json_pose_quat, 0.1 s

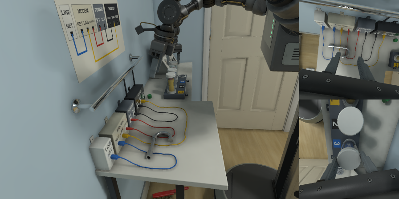R 619 -269 171, 0 0 -100, 90 44 0, 57. L 516 301 312, 32 3 -95, 9 -100 0, 46. Camera 258 899 528, 39 -80 -45, -92 -39 -10
{"right": {"position": [0.619, -0.269, 0.171], "rotation": [0.003, 0.530, 0.848, -0.001], "gripper": 0.057}, "left": {"position": [0.516, 0.301, 0.312], "rotation": [0.006, -0.985, -0.046, -0.164], "gripper": 0.046}}

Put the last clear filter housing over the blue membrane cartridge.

{"right": {"position": [0.620, -0.269, 0.162], "rotation": [0.003, 0.493, 0.870, -0.001], "gripper": 0.052}, "left": {"position": [0.516, 0.301, 0.313], "rotation": [0.006, -0.985, -0.045, -0.165]}}
